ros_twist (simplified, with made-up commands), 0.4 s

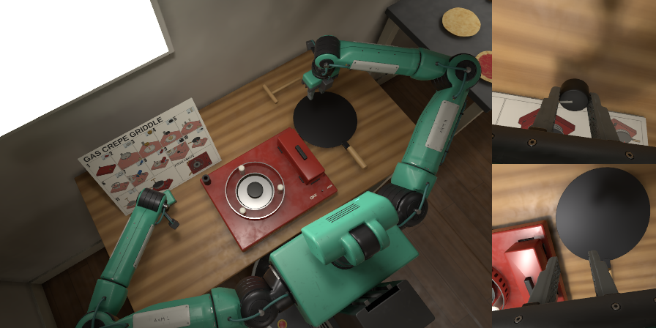R 525 -278 253, 0 0 -100, -1 -100 0, 36. L 520 368 63, 21 0 -98, -1 100 -1, 34. Base. Camera 73 235 1280, 33 -16 -93, -52 -85 -4

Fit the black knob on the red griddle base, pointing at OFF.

right_twist: {linear: {x: 0.000, y: -0.001, z: 0.000}, angular: {x: 0.00, y: 0.00, z: 0.00}}
right_gripper: {position: 0.036}
left_twist: {linear: {x: -0.103, y: -0.208, z: 0.105}, angular: {x: 0.03, y: 0.01, z: 1.12}}
left_gripper: {position: 0.024}
cmd_vel: {linear: {x: 0.000, y: 0.000}, angular: {z: 0.000}}
